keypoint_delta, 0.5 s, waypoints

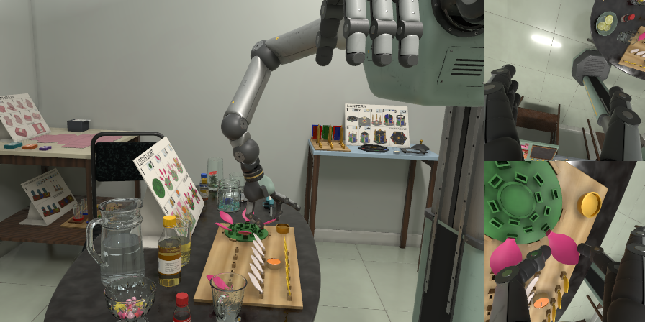R 96 453 1203, 33 93 15, 88 -36 32, 36, tips 0 -28 145, 23 94 137, 0 26 147, -23 94 136. L 105 -20 427, 0 100 0, -13 0 99, 126, tips 0 76 145, 23 -74 147, 0 -74 147, -23 -74 147. Base. Camera 530, 1 22 98, 100 -3 0

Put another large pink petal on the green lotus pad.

R498506502518494502491503492t500503499i500504497m500496499r500500500 L501500500499501500499501500 B500500500
